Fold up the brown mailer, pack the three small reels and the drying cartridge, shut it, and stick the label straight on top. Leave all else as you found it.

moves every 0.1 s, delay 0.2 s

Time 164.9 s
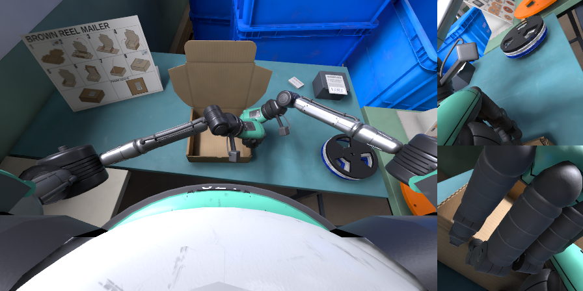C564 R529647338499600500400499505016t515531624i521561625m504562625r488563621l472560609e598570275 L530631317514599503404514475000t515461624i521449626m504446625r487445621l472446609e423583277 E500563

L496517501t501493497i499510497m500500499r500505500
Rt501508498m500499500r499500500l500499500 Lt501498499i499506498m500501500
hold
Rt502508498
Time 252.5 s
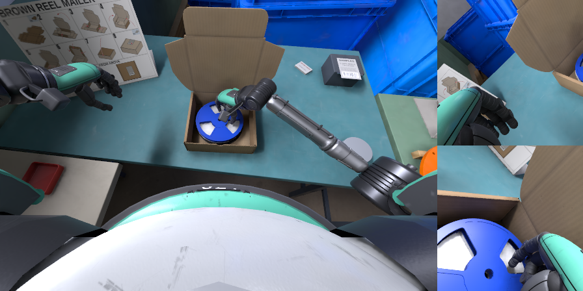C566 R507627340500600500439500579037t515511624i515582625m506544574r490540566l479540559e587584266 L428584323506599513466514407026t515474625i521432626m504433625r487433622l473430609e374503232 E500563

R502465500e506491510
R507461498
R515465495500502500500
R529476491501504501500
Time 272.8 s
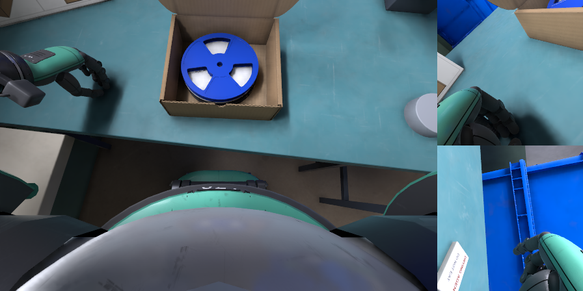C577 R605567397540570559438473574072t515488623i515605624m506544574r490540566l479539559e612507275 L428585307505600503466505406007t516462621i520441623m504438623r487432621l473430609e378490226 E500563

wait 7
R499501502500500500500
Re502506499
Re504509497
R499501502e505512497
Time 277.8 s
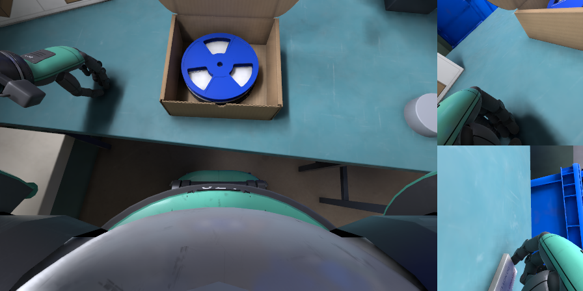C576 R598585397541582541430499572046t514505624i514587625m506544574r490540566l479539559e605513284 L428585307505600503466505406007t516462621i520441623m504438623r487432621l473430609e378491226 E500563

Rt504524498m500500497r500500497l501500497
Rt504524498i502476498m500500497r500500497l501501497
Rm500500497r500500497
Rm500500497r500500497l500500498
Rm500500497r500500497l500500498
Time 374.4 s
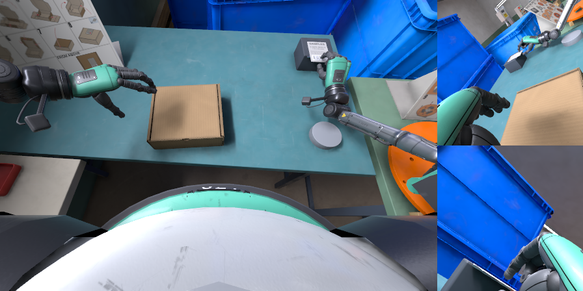C567 R600611387506542591503409542003t516534623i516558623m506544573r490540565l479539559e608565265 L443589323532593518419537454096t515512623i521395625m504393625r488393621l472395602e371524236 E500563

Rr500500501
hold
hold
hold
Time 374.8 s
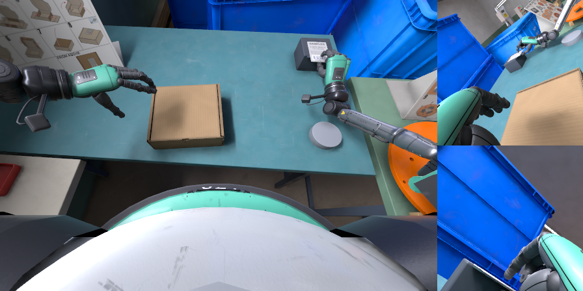C567 R601611389506542590503409542009t515530624i515563625m506544574r490540566l478539559e606566267 L443589323532593518419537454096t515512623i521395625m504393625r488393621l472395602e371524236 E500563

Ri500501500
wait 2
Rt500503500i500499500
Rt500506500i500496500
hold
Rt500505500i500496500
Rt500505500i500496500
Rt500505500i500496500
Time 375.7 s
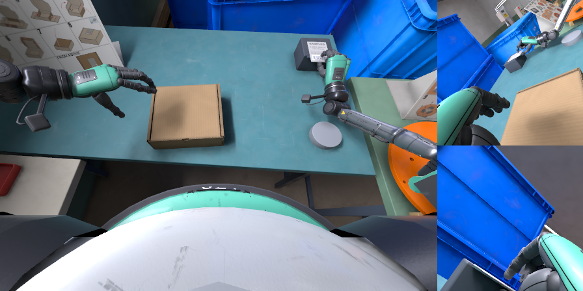C567 R601611389506542590503409542005t515533624i515561625m506544575r490540566l478539560e607566267 L443589323532593518419537454096t515512623i521395625m504393625r488393621l472395602e371524236 E500563

Rt500505500i500496500
Rt500505500i500495500
Rt500505500
Ri501495500
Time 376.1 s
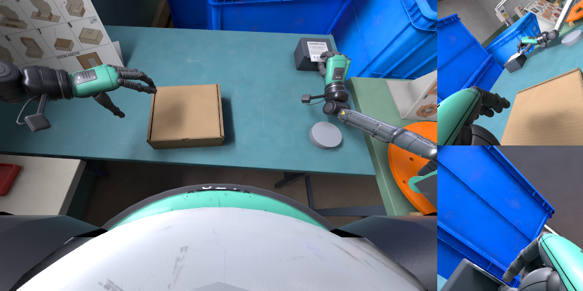C567 R601611389506542590503409542000t515539625i516557625m506544575r490540566l478539560e607566267 L443589323532593518419537454096t515512623i521395625m504393625r488393621l472395602e371524236 E500563

Rt501504498i501496498m500500499
Rt501508496i502491496m500500497r500500497l501500498
Rt501509496
Ri501491497m500500497r500500497l501501497
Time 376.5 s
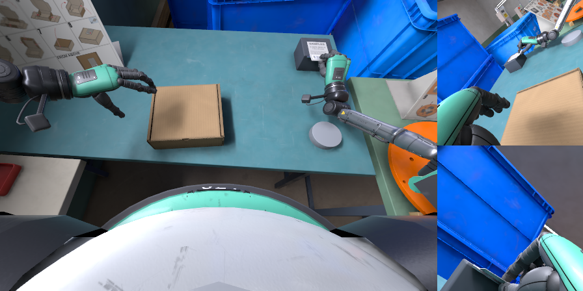C567 R601610389506542591503409542000t515541625i516555626m506544574r490540566l478539560e607566267 L443589323532593518419537454096t515512623i521395625m504393625r488393621l472395602e371524236 E500563

Rm500500497r500500497l501500497
Rm500500497
Rt501508498m500500497r500500497l500500498
Rm500500497r500500497l500500498
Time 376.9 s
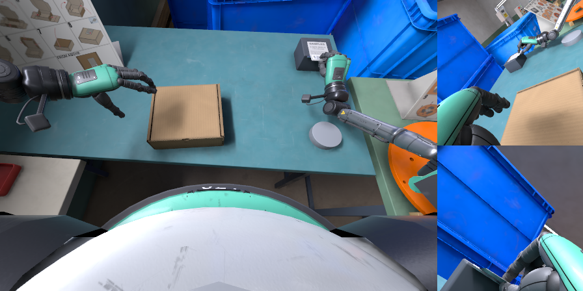C567 R601610389506542591503409542000t515542624i516555625m506544571r490540563l479540557e606566267 L443589323532593518419537454096t515512623i521395625m504393625r488393621l472395602e371524236 E500563

Rm500500497l500500498
Rm500500497r500501497l500501498
hold
Rm500500497l500501498
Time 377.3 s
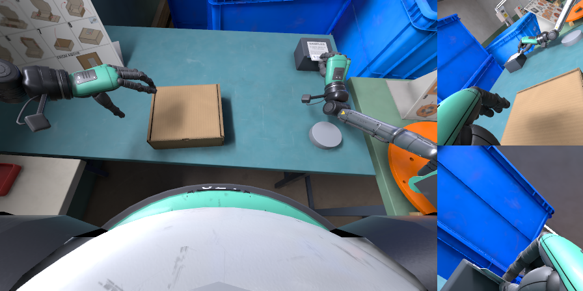C567 R601610389506542591503409542000t515543624i516555626m506544567r490540559l479539554e607566267 L443589323532593518419537454096t515512623i521395625m504393625r488393621l472395602e371524236 E500563

hold
Rm500501498r500501499l500501499
hold
hold
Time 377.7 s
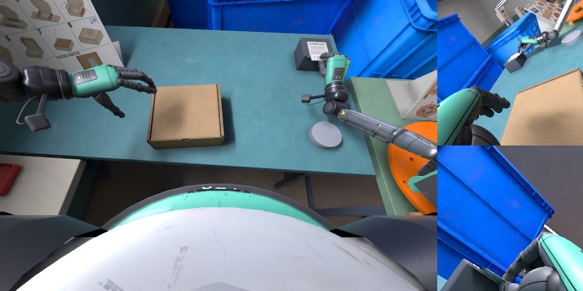C567 R601610389506542591503409542000t515543624i516555626m506544564r490541557l478541552e607566267 L443589323532593518419537454096t515512623i521395625m504393625r488393621l472395602e371524236 E500563

Rr499502499
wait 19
R500499500 L502500503
R500492500 L513499515500499500500
R500484500i502490496 L525499529500498500500
R500477498 L531499536500497500500
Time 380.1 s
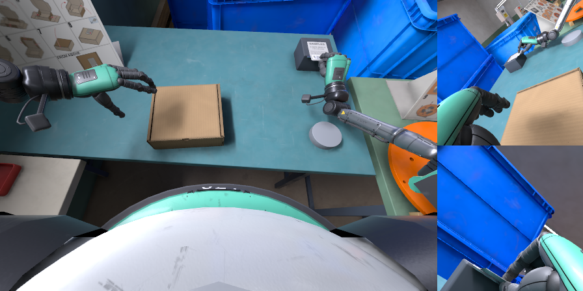C567 R601610389506542591503409542000t515543624i516555626m506545563r489543556l478541551e607566267 L443589323532593518419537454096t515512623i521395625m504393625r488393621l472395602e371525237 E500563

R500472497 L532499537501497500500
R501467496 L532498536501497500500
R500465494 L529498534501497500500
R494467492 L518498522
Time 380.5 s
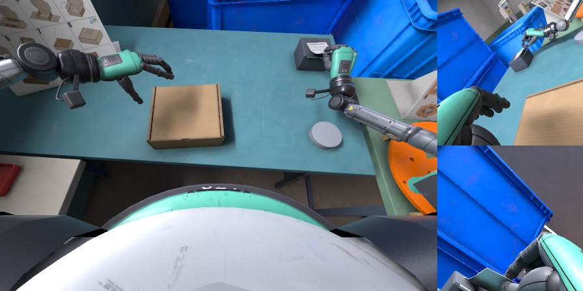C567 R600601388506542590504409542000t515543624i517554625m506545563r489543556l478541551e611562264 L455589337532593519421537451096t515512623i521395625m504393625r488393621l472395602e373533252 E500563

R486474490
R472484484 L500499500501499500500
R459493479500499500500
R453498478500499501500e500502497
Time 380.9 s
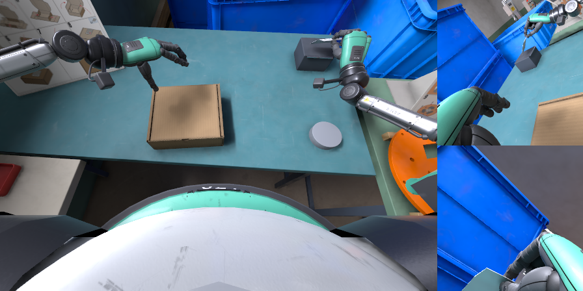C567 R598588385507542590504409542000t515543624i517554625m506545563r489543556l478541551e617555258 L463588347531593520422537449096t515512623i521395625m504393625r488393621l472395602e377537262 E500563

R453499478501499501500e498504500
R453500478501498501500
R453500478
R453499478500499501500
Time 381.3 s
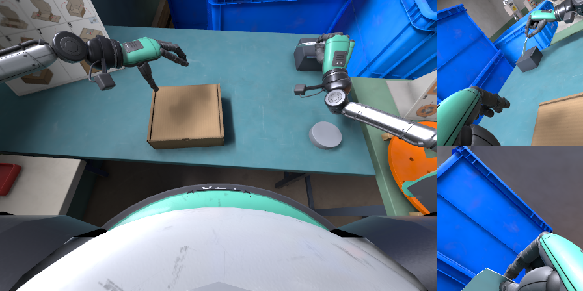C567 R579587376505542591504409542000t515543624i517554625m506545563r489543556l478541551e618556257 L463588347531593521423538449096t515512623i521395625m504393625r488393621l472395602e377537262 E500563

R453499478500499501500
R453499478
R453499478500499501500e486517506
R453498478e484518507
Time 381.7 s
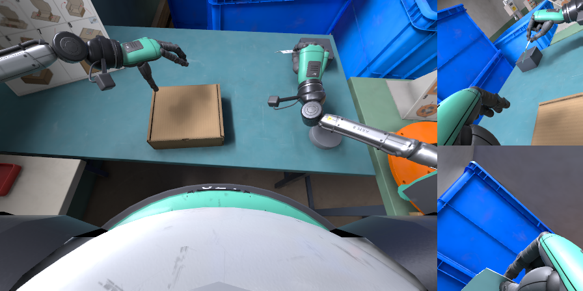C567 R561587368504542590504409542000t515543624i517554625m506545563r489543556l478541551e614562257 L463588347531593521423538449096t515512623i521395625m504393625r488393621l472395602e377537262 E500563

R454498478500499501500e482520507
R453500478500498501500
R453499478
R453499478
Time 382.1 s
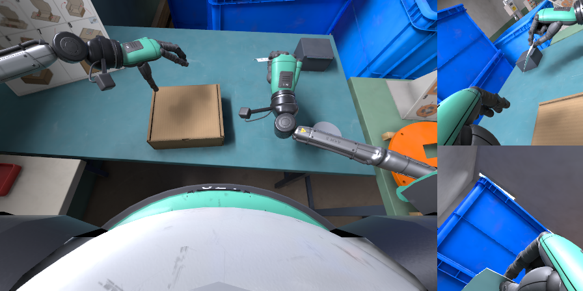C567 R538587357502543590505410543000t515543624i517554625m506545563r489543556l478541551e607570260 L463588347531593521423537449096t515512623i521395625m504393625r488393621l472395602e377537262 E500563

R454499478501499501500
R453499478e469519506
R453499478500499501500
R453499478500498501500
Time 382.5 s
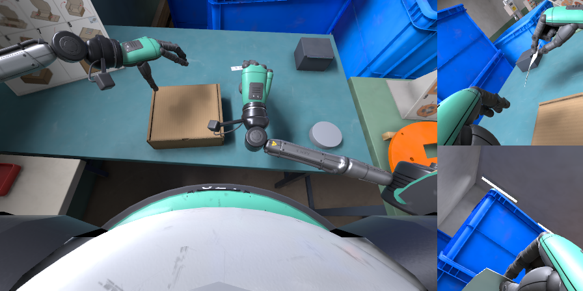C567 R517586348500542591505409542000t515543624i517554625m506545563r489543556l478541551e595580261 L463588347531593521423537449096t515512623i521395625m504393625r488393621l472395602e377537262 E500563

R454500478
R454499478500499501500e461515502
R453499478500499501500e460512502
R453499478500498501500e459510500
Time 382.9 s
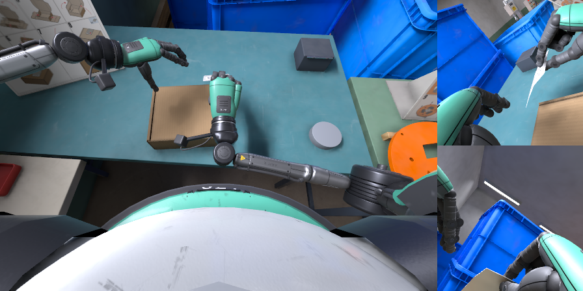C567 R499587339498542591505409542000t515543624i517554625m506545563r489543556l478541551e580588263 L463589347531593521423538449096t515512623i521395625m504393625r488393621l472395602e377537262 E500563

R456499479e461508497
R473499487
hold
R500500500
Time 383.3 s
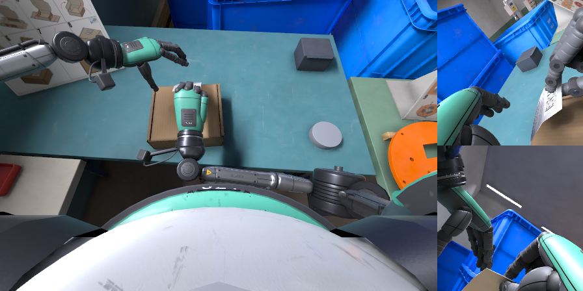C567 R477586329496542591506410542000t515543624i517554625m506545563r489543556l478541551e562593262 L463588347531593521423537449096t515512623i521395625m504393625r488393621l472395602e377537262 E500563

Rt502507497i501492497
hold
hold
R500500500
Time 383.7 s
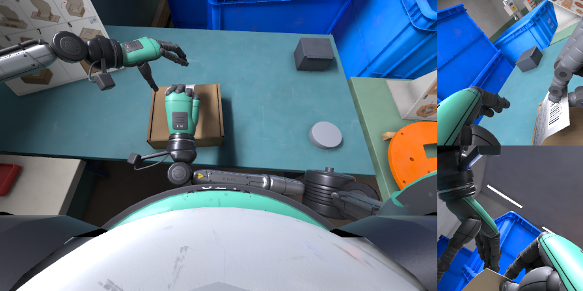C567 R474586328496542591506410542000t515543624i517554625m506545563r489543556l478541551e560593262 L463588347531593521423538449096t515512623i521395625m504393625r488393621l472395602e377537262 E500563

hold
hold
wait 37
R500502500 L502500500
R500512499 L513504502
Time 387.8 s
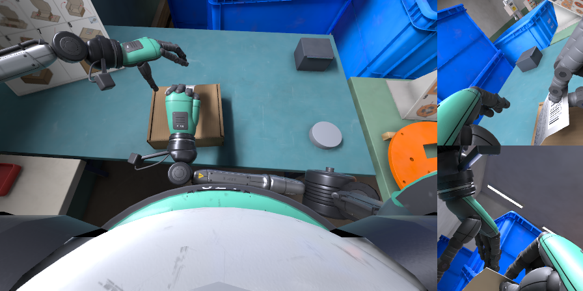C567 R474586328496542591505410542000t515542624i517553625m506545563r489543556l478541551e560593262 L463588347531593521423538449096t515512623i521395625m504393625r488393621l472395602e377537262 E500563

R500521498499500500500 L525507504
R501522496497500500500 L531509506e512504523
R501518494494500500500 L529508506
R501515492491499500500 L518504503
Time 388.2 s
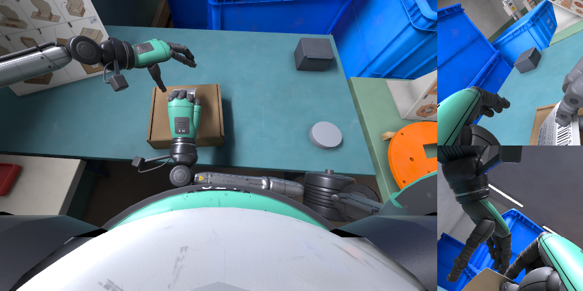C567 R474591328496543590505410543000t515542624i517553625m506545563r489543556l478541551e560593261 L468590348531593520423537449096t515512623i521395625m504393625r488393621l472395602e379539266 E500563

R500512492490499500500 L508503500
R500511493489499500500 L508510497
R500511494487499500500 L513520495
R501510497486499500500 L514523496
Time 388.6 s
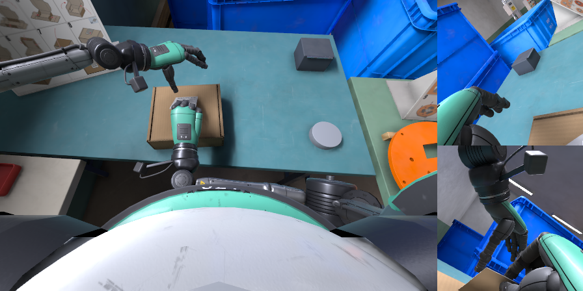C567 R475599324495554584505416555000t515542624i517553625m506545563r489543556l478541551e561595258 L477593349531593521423538449096t515512623i521395625m504393625r488393621l472395602e382540272 E500563

R501509498486499500500e500501498 L513520497
R500505498491499499500 L507516498
L502511499
L499506500
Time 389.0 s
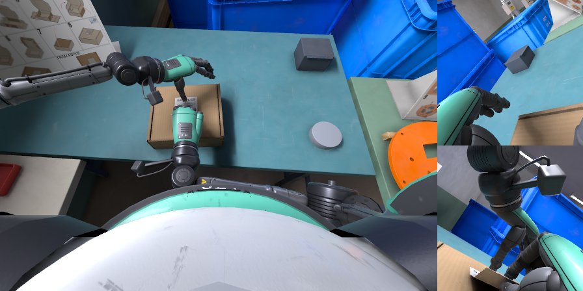C567 R475604322494568573504427569000t515542624i517553625m506545563r489543556l478541551e561595255 L482601348531593521423537449096t515512623i521395625m504393625r488393621l472395602e385544275 E500563

hold
hold
hold
L500504499
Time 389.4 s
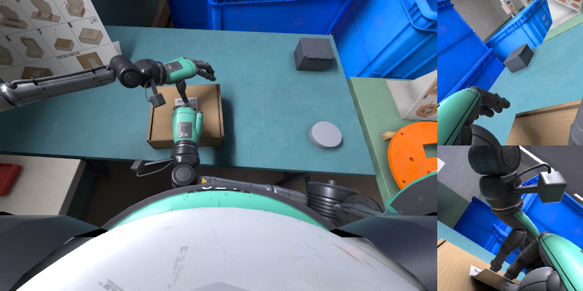C567 R475604322494570571503429571000t515542624i517553625m506545563r489543556l478541551e561595256 L483604348531593521423537449096t515512623i521395625m504393625r488393621l472395602e386545276 E500563

hold
hold
Rt501504499i500496499
Rt500501500i500499500
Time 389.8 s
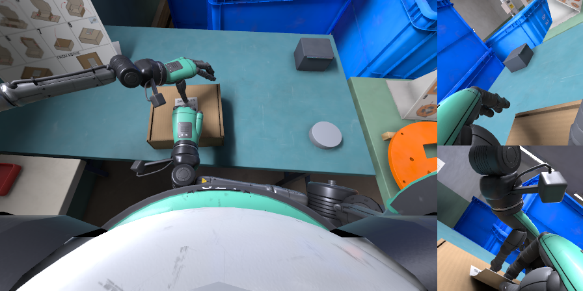C567 R475604322494570571503429571000t515542624i517553625m506545563r489543556l478541551e561595256 L483604348531593520422537449096t515512623i521395625m504393625r488393621l472395602e386545276 E500563

Rt500499500i500501500
Rt500498500i500502500
R500500501t500498500i500502500
Rt500497500i499503500 Lt500499499
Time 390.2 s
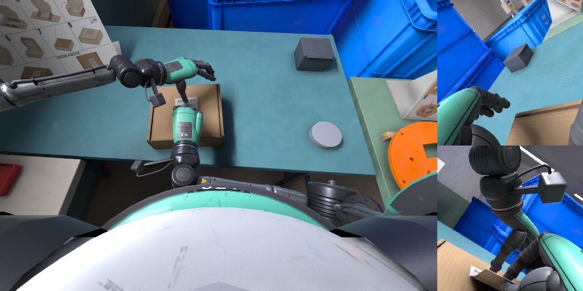C567 R475604322494570571503429571000t515541624i516554625m506545563r489543556l478541551e561595256 L483604348531593520422537449096t515512623i521395625m504393625r488393621l472395602e386545276 E500563

Rt500493500i499504500m500500502r500499502l500499502
Rt500492500i499504500m500498506r500498506l500499503
Rt500492500m500499504r500499504l501497504 Lt500497501
Rt501494500i500502500m500499507r501497504l501499505 Lt500496501
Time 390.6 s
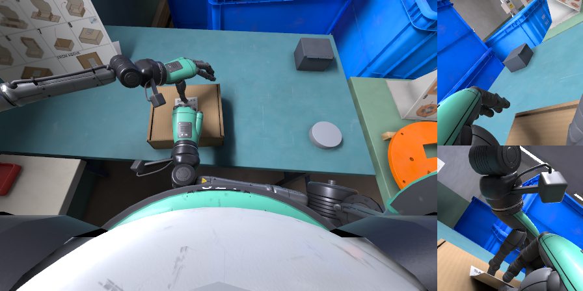C567 R475604322494570571503429571000t515536624i516558625m506545564r490542557l478541552e561595256 L483604348531593520422537449096t515513622i521395625m504393625r488393621l472395602e386545276 E500563

Rr501498504
Rm500500505l500500503
R500499496t501500500r500500502 Lt500496501
R501499489501501501500t501501500m500500502r500500502l500500502
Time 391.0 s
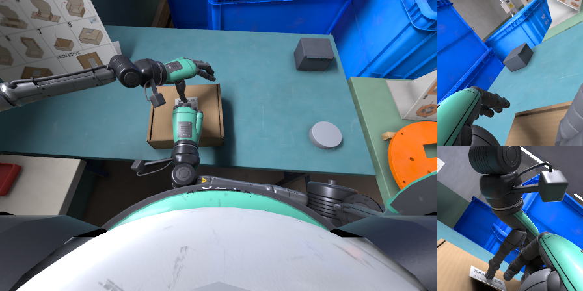C567 R475604322494570571503429571008t515530624i516560625m507543571r491539563l478539557e561595256 L483604348530593520422536449096t515512622i521395625m504393625r488393621l472395602e386545276 E500563

R503498483502501501500t501502500
R507495482504500501500t501502500r500501501 Lt497497501
R516492484506500500500t500502500r499501501
R530488488510501500500t499502500 Lt495498500
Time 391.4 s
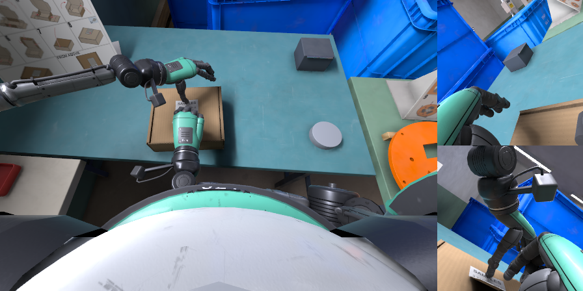C567 R475604319494569572505428569007t516531624i516560625m507543574r491539565l478539559e562596254 L483604347530593520422536448096t519511622i521395625m504393625r488393621l472395602e386545275 E500563

R541487493511501500500e540491498 Lt496498501
R546488499509501500500t499501500e544487500
R547489504506501500500e544484499 Lt496498501
R546490505504501500500e544481497 Lt496498500
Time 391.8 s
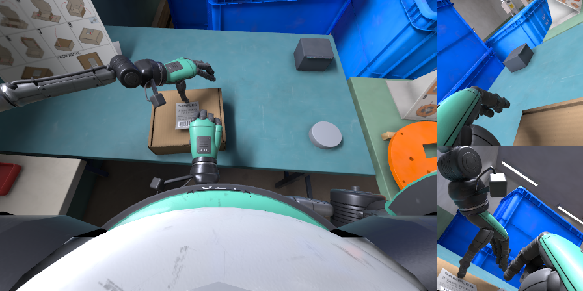C567 R489599314494558581505419558005t516533624i516560625m507543574r490540566l478539560e574594252 L483604348531593520423537448096t517509623i521395625m504393625r488393621l472395602e386545276 E500563

R545489505504501500500e543478496 Lt496499499
R545489504504501500500e541475495
R537491504504501500500e533477496
R519496503
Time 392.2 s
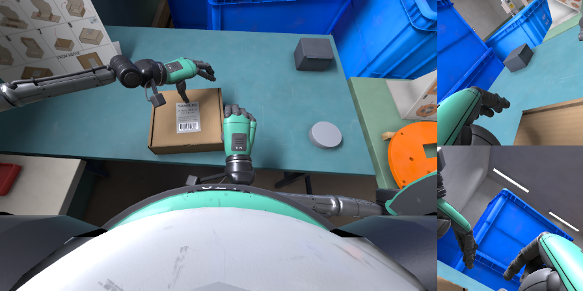C567 R509594316495553585505415553004t515533624i516560625m507543574r490540566l478539560e593586251 L483604348531593520423537448096t516509623i521395625m504393625r488393621l472395602e386545276 E500563

Lt496498501
hold
R499500500 Lt495497501
Lt495499499
